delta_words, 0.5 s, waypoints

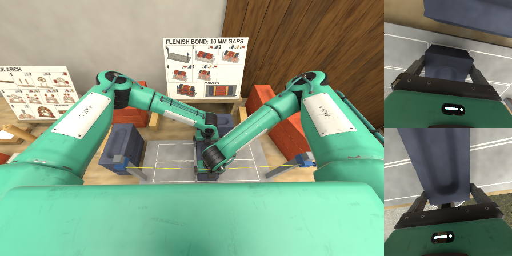R 79 653 170, 0 100 0, 100 0 2, 105. L 75 659 329, 0 100 1, 100 0 2, 105. Base. Head -1 56. Camera 739, 0 83 56, 100 0 0

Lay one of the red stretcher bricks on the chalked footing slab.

R left 9 up 83 away 56 ccw 7 open 5 L left 30 up 83 away 54 ccw 7 open 5 B500500500
